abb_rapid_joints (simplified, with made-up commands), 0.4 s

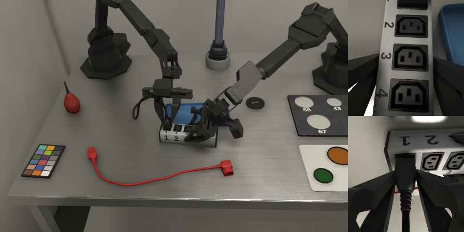R joints 51 26 87 -27 50 62, 448 -109 71, 47 2 -88, -6 100 -1, 21. L joints 45 46 65 36 43 115, 449 -41 27, 6 -63 -78, -100 -3 -5, 50. Camera 1181 110 762, -73 -19 -66, -20 98 -6
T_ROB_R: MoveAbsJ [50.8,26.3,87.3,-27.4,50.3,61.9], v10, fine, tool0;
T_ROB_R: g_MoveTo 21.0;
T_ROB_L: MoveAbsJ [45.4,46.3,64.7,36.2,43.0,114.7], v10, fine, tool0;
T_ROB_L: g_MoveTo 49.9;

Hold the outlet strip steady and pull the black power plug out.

T_ROB_R: MoveAbsJ [51.1,25.4,87.0,-30.5,49.4,63.2], v100, fine, tool0;
T_ROB_R: g_MoveTo 16.8;
T_ROB_L: MoveAbsJ [44.8,46.4,64.7,36.2,42.9,115.0], v200, fine, tool0;
T_ROB_L: g_MoveTo 45.5;
